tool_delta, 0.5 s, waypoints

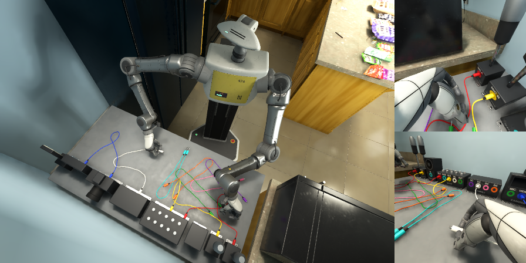R -202 1193 488, 49 86 -12, -24 1 -97, 0, tips 18 41 122, 19 63 123, 7 47 71, -11 45 63. L 204 1122 88, -39 86 -32, -88 -24 42, 10, tips 17 -32 122, 18 -70 123, 7 -47 80, -11 -43 71. Base. Camera 1229, 3 88 47, 100 -4 0

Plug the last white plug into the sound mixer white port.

R570578471479504558501t505536477i509464473m500501496r500501497 L500500500500500500499t500499500i500500500m500500500r500500499
